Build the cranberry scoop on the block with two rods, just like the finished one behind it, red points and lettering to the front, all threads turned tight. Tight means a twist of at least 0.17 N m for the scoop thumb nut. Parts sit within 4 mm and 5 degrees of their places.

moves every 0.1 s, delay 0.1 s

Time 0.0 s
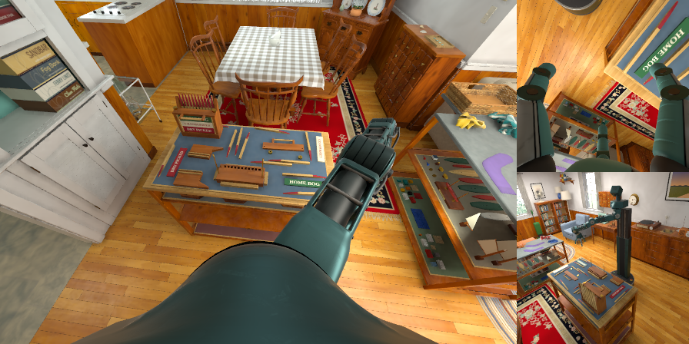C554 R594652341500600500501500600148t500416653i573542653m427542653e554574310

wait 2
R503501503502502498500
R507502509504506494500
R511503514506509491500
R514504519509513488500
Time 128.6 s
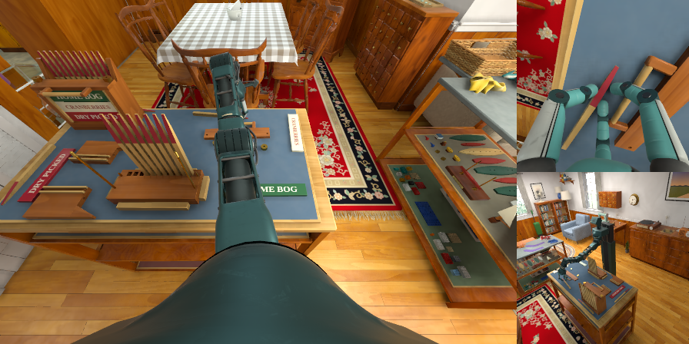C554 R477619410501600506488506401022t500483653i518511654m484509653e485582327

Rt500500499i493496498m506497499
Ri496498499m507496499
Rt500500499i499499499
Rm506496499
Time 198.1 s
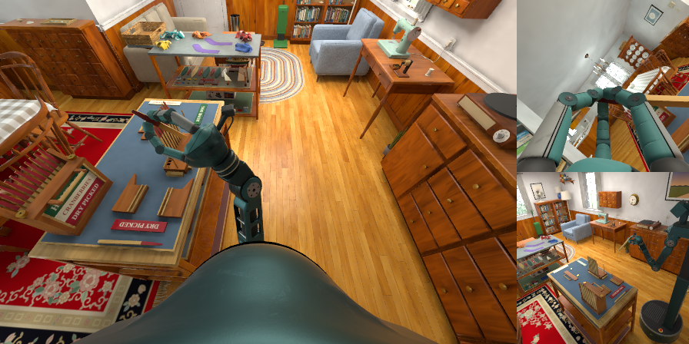C554 R447561327414466537471594519006t500493652i506504652m483510653e498647271

B567500496
B563500495
B559499495
B553499495
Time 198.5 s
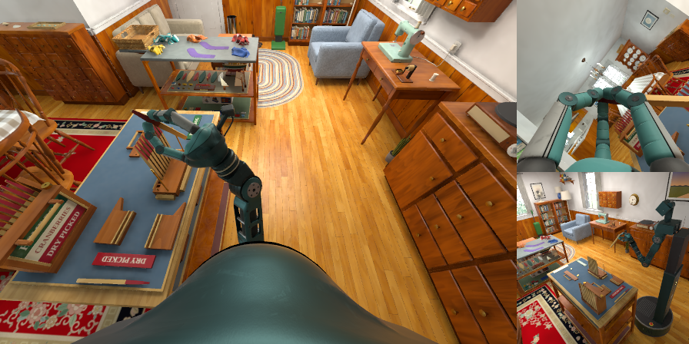C554 R447561327413466537471594519006t500493652i506504652m483510653e498647270

B547500498
B539500499
B531500498
B522500498
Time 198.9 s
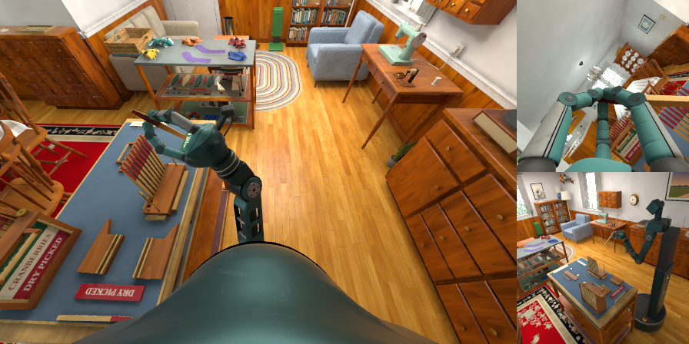C554 R447561327413466537471594519006t500493652i506504652m483510653e497647267

B512500499
hold
hold
hold
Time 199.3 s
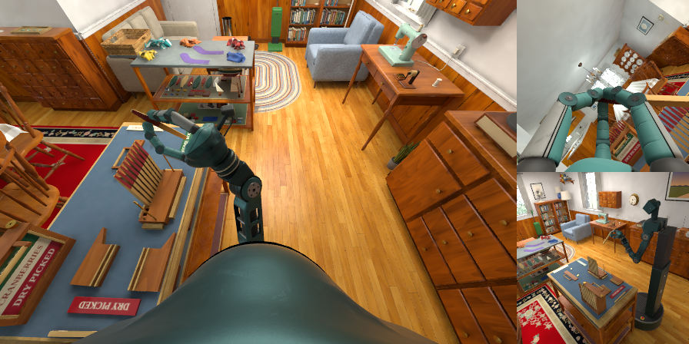C554 R447561327413466537471594519006t500493652i506504652m483510653e497647266

hold
hold
hold
hold
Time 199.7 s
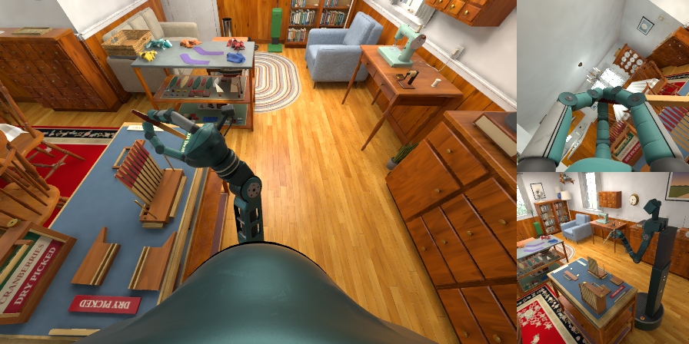C554 R447561327414466537471594519006t500493652i506504652m483510653e497647267

hold
hold
hold
R493508502498498499500
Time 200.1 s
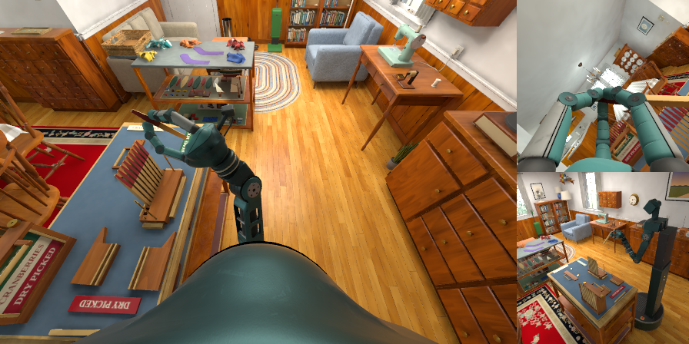C554 R447561327414466537471594519006t500493652i506504652m483510653e497647267

R485516503495496498500
R476525504493494496500
R469532505491492495500
R464538505489490494500
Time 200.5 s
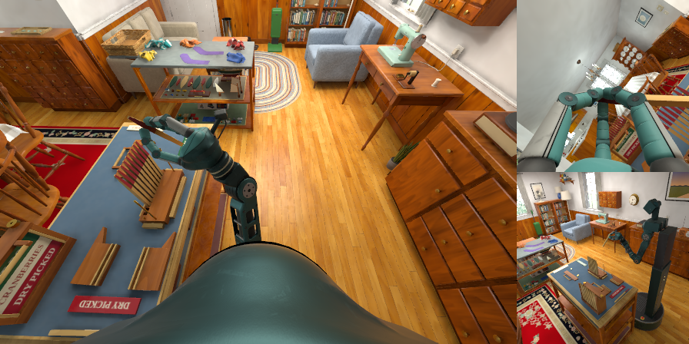C554 R439569329410472533474596510006t500493652i506504652m483510653e496648264

R462540505488490494500
R462541503488490494500
R462541501488490493500
R461541499488490493500
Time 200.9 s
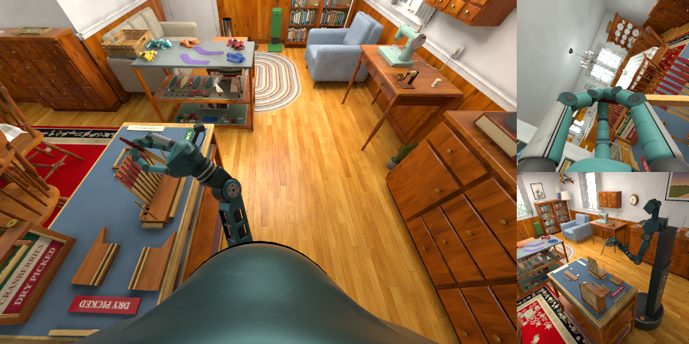C554 R423587330404485523482598489006t500493652i506504652m483510653e493648262

R460540496488490494500
R460539492487489495500
R460537488487490496500
R462534487488491497500
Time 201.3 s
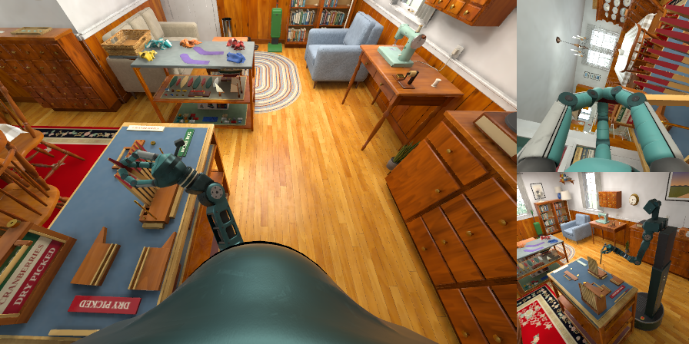C554 R405604327400496509493595469006t500493652i506504652m483510653e490648262

R465532489489492497500
R474527498493495498500
R483521506497498499500
R490514509
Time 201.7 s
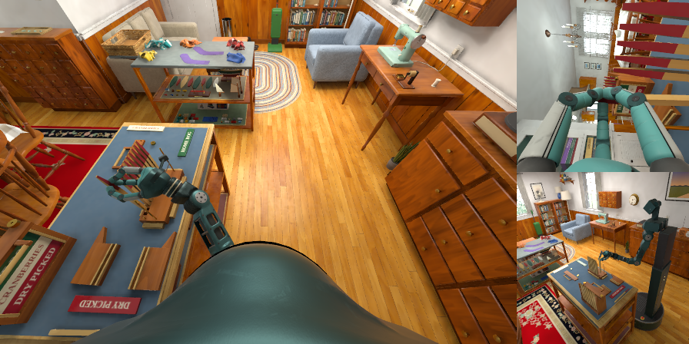C554 R392617324400499499500590456006t500493652i506504652m483510653e486647264

R494509507
R498504504
hold
hold
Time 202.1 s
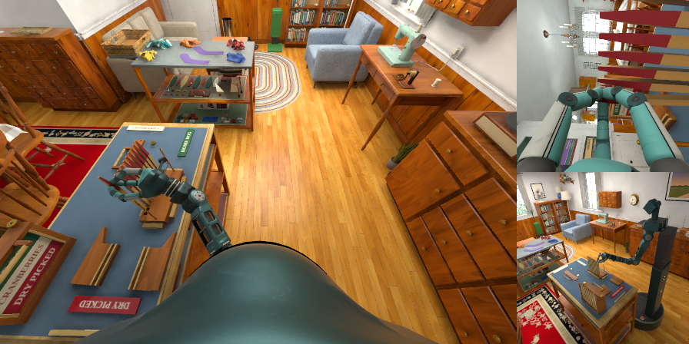C554 R389621326400499499500590456006t500493652i506504652m483510653e485646266

hold
R500500500
hold
R500499499
R500498499
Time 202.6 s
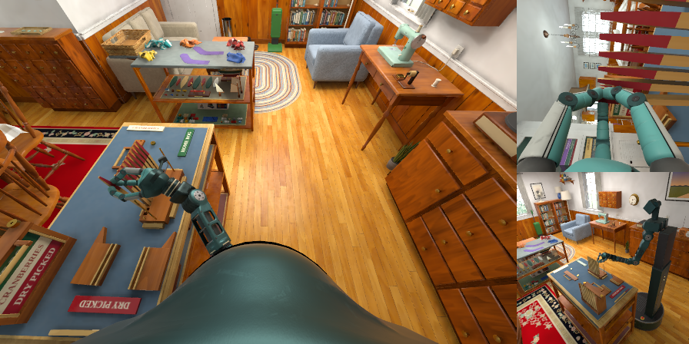C554 R389621326400500499500590456006t500493652i506504652m483510653e485646266

hold
hold
hold
R501505501501499501500
R502509501
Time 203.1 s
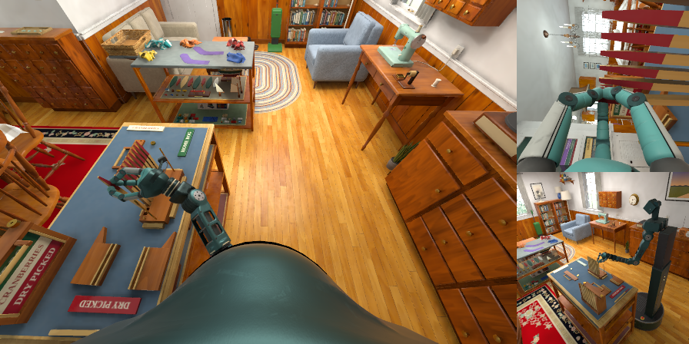C554 R389620326400499499500590456006t500493652i506504652m483510653e485646266

R501507501501499501500
hold
hold
hold
